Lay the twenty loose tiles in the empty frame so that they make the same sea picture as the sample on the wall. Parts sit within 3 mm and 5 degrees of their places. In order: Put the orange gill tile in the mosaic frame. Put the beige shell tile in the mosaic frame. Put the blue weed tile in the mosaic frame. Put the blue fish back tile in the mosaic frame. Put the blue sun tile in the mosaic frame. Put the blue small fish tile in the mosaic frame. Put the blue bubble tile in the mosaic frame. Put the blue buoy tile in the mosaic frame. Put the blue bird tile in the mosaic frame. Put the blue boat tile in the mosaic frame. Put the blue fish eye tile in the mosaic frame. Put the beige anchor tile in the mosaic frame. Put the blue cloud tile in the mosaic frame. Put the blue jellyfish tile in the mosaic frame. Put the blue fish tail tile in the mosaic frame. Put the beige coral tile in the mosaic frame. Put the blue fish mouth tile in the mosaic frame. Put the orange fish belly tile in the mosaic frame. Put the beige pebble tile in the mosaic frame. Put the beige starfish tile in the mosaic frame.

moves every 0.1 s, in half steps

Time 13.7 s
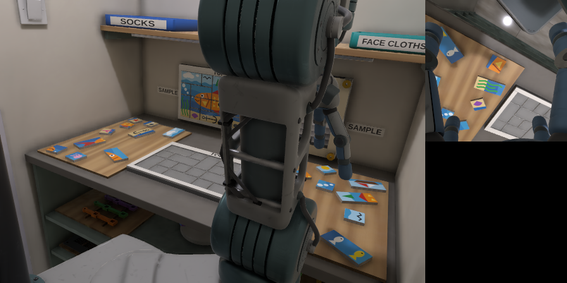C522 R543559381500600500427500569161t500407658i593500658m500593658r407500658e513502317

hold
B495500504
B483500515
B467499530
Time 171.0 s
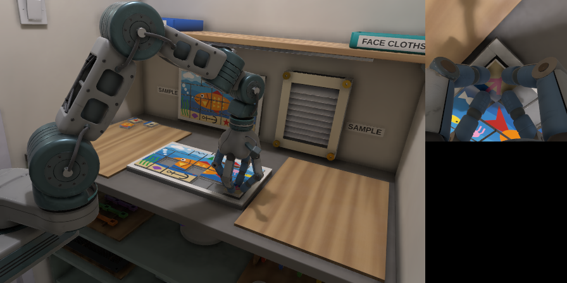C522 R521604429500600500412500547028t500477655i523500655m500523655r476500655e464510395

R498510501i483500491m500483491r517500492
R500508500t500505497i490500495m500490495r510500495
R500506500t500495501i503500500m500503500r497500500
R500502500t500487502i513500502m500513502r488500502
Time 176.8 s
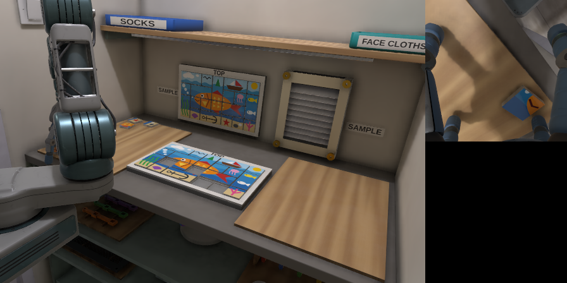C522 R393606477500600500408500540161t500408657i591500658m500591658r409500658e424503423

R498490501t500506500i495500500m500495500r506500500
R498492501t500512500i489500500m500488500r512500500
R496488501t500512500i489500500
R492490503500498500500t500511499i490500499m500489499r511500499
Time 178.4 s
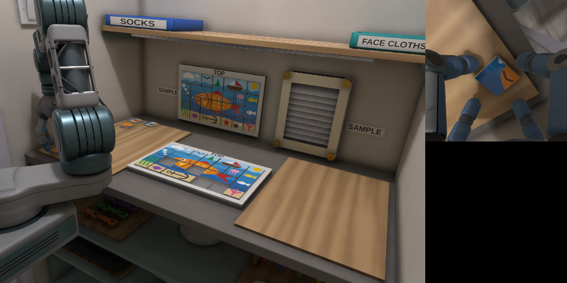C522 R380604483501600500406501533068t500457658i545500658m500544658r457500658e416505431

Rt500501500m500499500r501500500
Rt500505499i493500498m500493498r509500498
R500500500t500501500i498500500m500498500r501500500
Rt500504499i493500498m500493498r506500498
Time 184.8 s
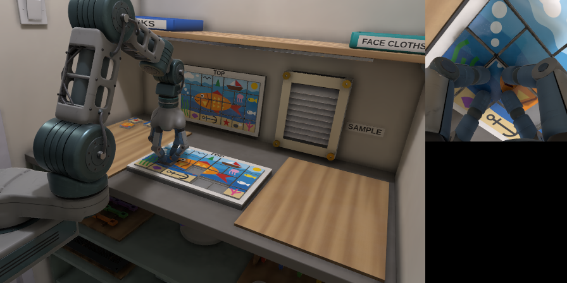C522 R471605470500600500589500454028t500476655i523500655m500523655r476500656e447505411

R500508500t500505498i489500495m500490495r511500495
Rt500495501i503500500m500503500r497500500
R500500500t500487502i513500502m500513502r488500502
R500496500t500486502i515500502m500515502r486500502
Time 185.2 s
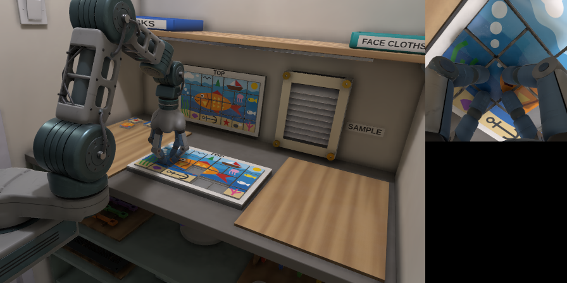C522 R471606470500600500589500454034t500472656i525500656m500525655r474500656e447505411

R500496500
Rt500497501i506500501m500506501r494500501
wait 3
Rm500499500
R500500497
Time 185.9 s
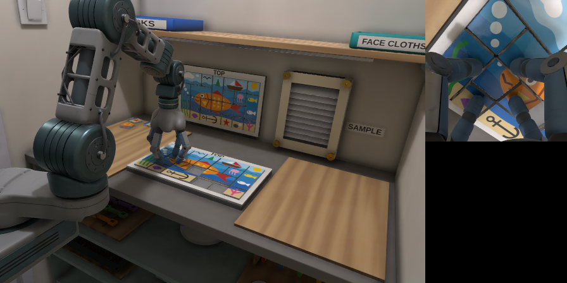C522 R471605470500600500589500454055t500463658i537500658m500538657r463500658e447505411

hold
hold
hold
R500494500
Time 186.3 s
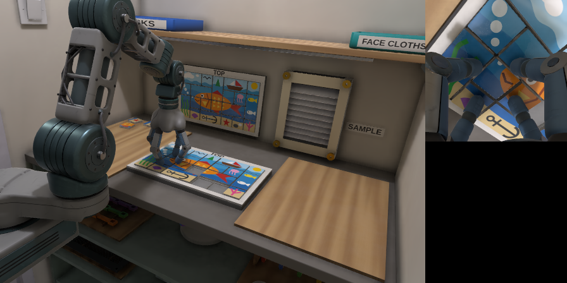C522 R471605469500600500589500454055t500463658i537500658m500537657r463500658e447505411

R501488502t500494500i505500500m500506500r495500500
R499480506t500482500i517500500m500518500r483500500
R494476512500498500500t500471500i528500500m500529500r472500500
R485478530498494501500t500465500i536500500m500536500r464500500
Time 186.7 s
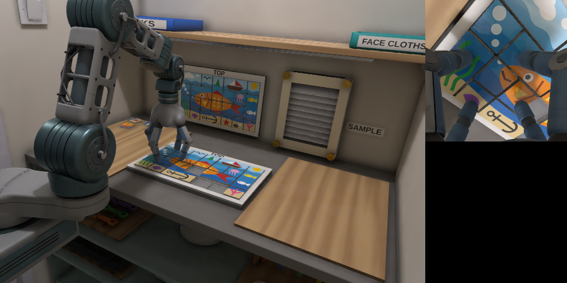C522 R470601471500600500589500455095t500442658i556500658m500556658r444500658e446504410

R477484551498490501500t500463499i540500499m500539499r460500499
R465490578500488500500t500476500i527500500m500526501r473500500
R454492597500486500500t500485499i518500499m500518499r482500499
R447496610500486500500t500494499r492500499
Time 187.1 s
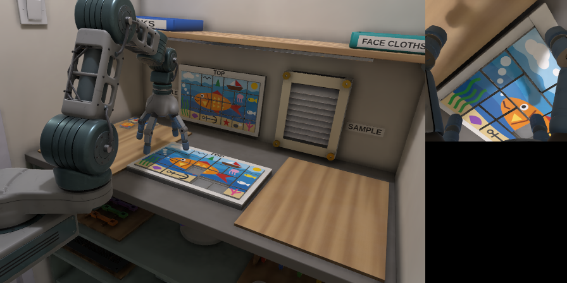C522 R462599488500600499593500463159t500411658i589500658m500589658r411500658e445506421

R446500616500486500500
R444502617502484499500
R444502617502484499500
R444502617502486499500
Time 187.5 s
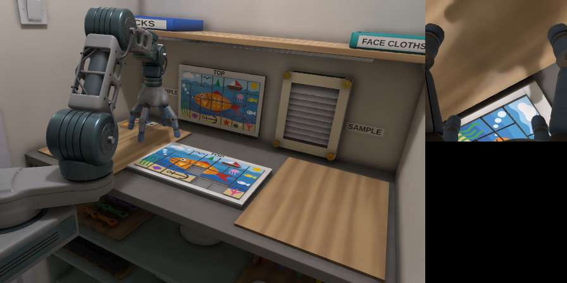C522 R450599513500600499596500473161t500409657i591500658m500591657r409500658e441512442

R446506616502486499500e474552599
R446512616503484500500e472556598
R446520616503484500500
R447528615502484499500
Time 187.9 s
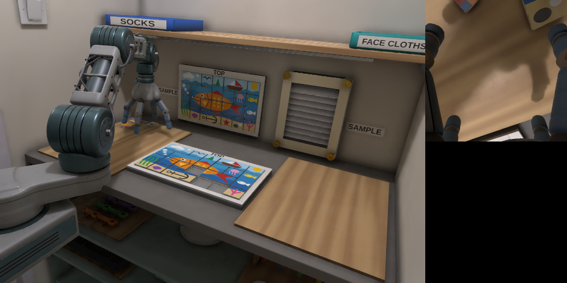C522 R439602537500600499599500484161t500409657i591500658m500591657r409500658e434524463

R448534606502486499500
R459526588503488500500
R470512566503488500500
R484500541
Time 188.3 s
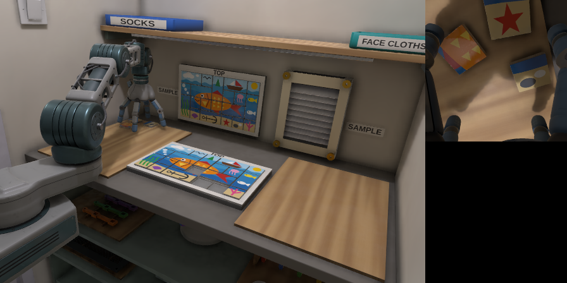C522 R431606553500600499600500493161t500409657i591500658m500591657r409500658e426537481

R490498520502496499500
hold
R501498502
hold
hold
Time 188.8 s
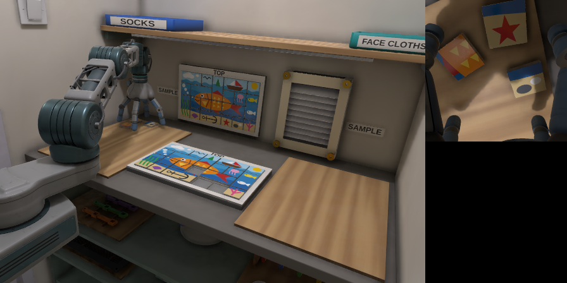C522 R430606555500600500600500494161t500409657i591500658m500591657r409500658e424538483

hold
R500504500
R500510500
R500512500
R502510499
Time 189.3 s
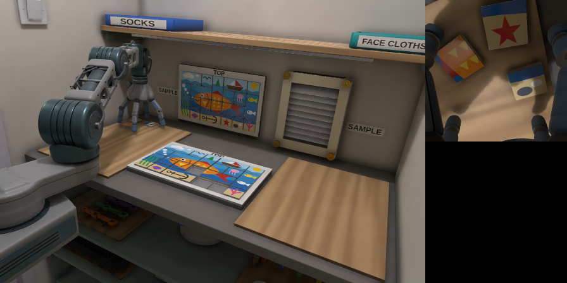C522 R430607555500600500600500494161t500409657i591500658m500591657r409500658e425539483

R502508499
hold
R502502499
R508500497
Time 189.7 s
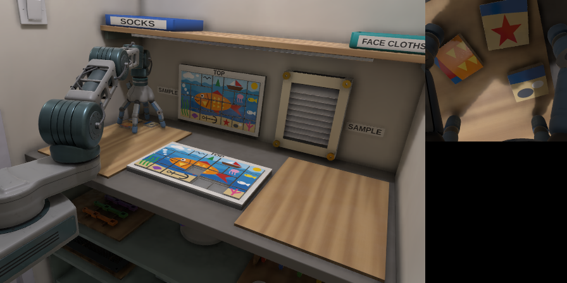C522 R431609555500600500600500494161t500409657i591500658m500591657r409500658e425539483

R519500492
R527500489
R530500487
R530500487
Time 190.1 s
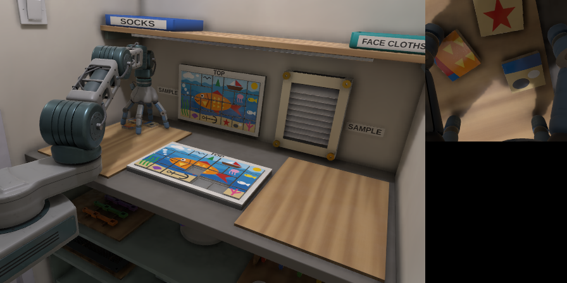C522 R435609553500600500600500494161t500408657i591500658m500591657r409500658e428538481

R523500490
R513498495
R504488499
R498480501
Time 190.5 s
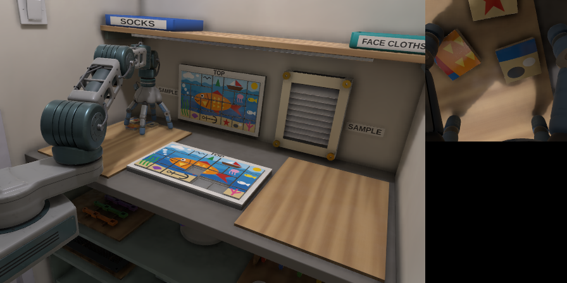C522 R439608551500600500600500494161t500408657i591500658m500591657r409500658e430537480

R496484501
Rt500507501i495500500m500494500r506500500
Rt500513501i488500500m500488500r512500500
R497502500500502500500t500513500m500488500r512500500
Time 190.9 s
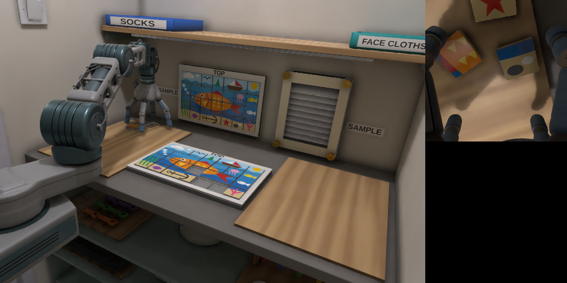C522 R438606552500600500600500494152t500415658i587500658m500586658r414500658e429536480

R492500499500504500500t500511500i489500500m500489500r511500500e500506500
R483498498500508500500t500510500i490500500m500489500r511500500
R478498497500510500500t500511500i489500500m500489500r511500500
R470496498500510500500t500511500i489500500m500489500r511500500
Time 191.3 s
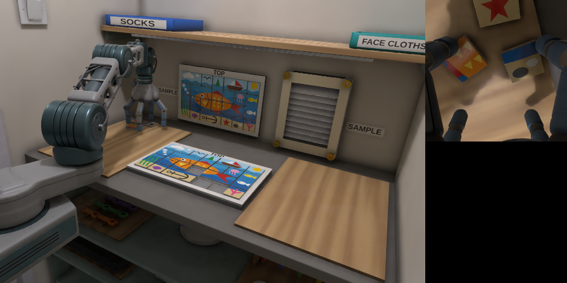C522 R435606551500600500599500489124t500429658i574500658m500572658r427500658e428536480

R465494497500510500500t500511500i490500500m500489500r511500500
R464494496500512500500t500511500i490500500m500489500r511500500
R465494497500512500500t500511500i489500500m500489500r511500500
R468496497500510500500t500511500i489500500m500489500r511500500
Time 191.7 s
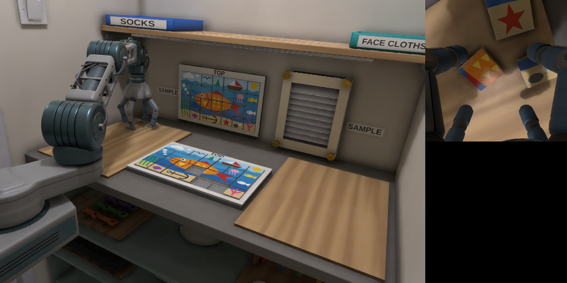C522 R428605551500600500598500481098t500443658i562500658m500560658r440500658e425534479

R473498498500510500500t500512500i489500500m500488500r512500500
R479500496498508501500t500512500i488500500m500488500r512500500
R487500500t500511500i488500500m500488500r512500500
R494500499500502500500t500506500i487500500m500493500r507500500
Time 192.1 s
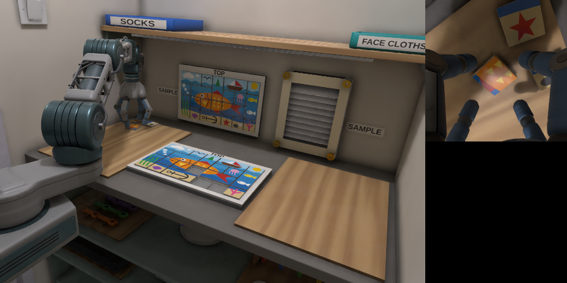C522 R423604550500600499597500475071t500457658i549500658m500547658r453500658e423533479

Rt500504499i494500499m500494499r506500499
Rm500499499r502500499
Rt500504499i495500499m500494499r507500499
Rt500500501i497500500m500497500r503500500
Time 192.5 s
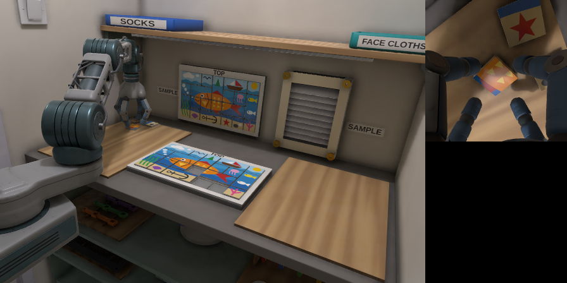C522 R423604550500600500597500475062t500461657i542500657m500542657r459500657e423533478

R500500500t500503499i494500499m500494499r506500499
R500504500t500498500i500500501m500500501r500500501
R498512501500502500500t500499500i501500500r499500500
R497518500m500502501
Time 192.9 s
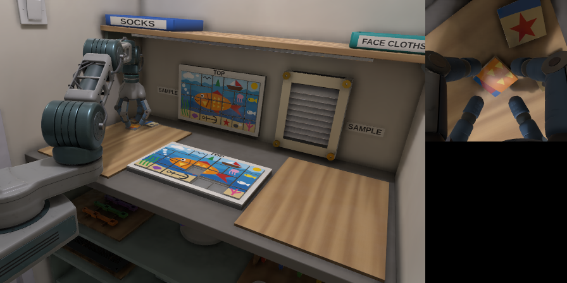C522 R423605550500600500597500474059t500461657i539500657m500539657r462500657e423533479

R499518498i501500500r499500500
R502516499t500505500i495500500m500494500r505500500
R500512500i495500500r504500500
R500508500t500505500i495500500r505500500
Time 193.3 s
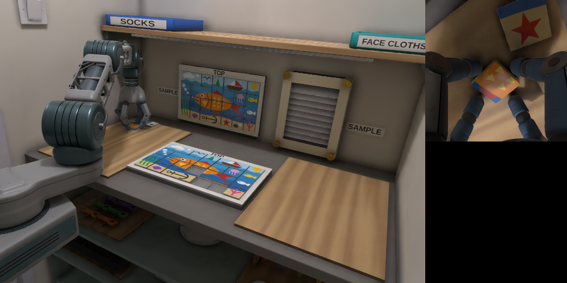C522 R423609550500600500597500474053t500464657i536500657m500536658r464500657e423534479

Rt500505500i495500500m500494500r505500500
Rt500505500i495500500m500494500
Rt500505500i495500500r504500500
Rt500499500i495500500m500499500r505500500
